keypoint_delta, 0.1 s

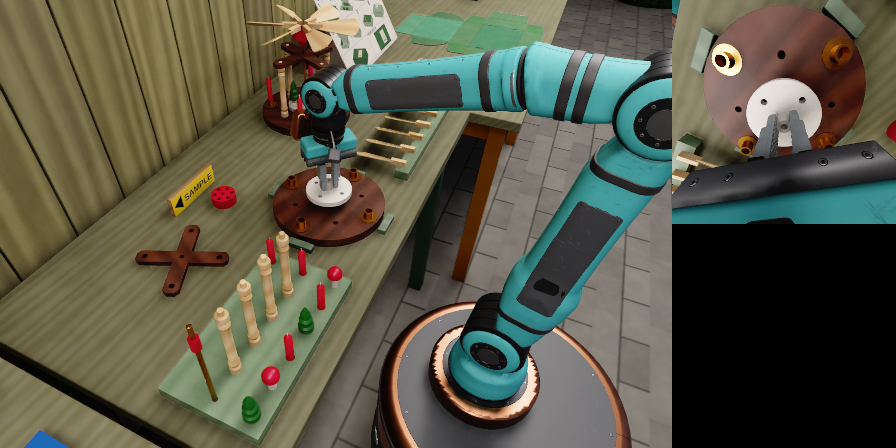R -16 669 846, 0 100 1, -93 0 -37, 17. Camera 742, 0 68 73, 100 0 0

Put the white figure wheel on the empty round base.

R500510499490500497508499504
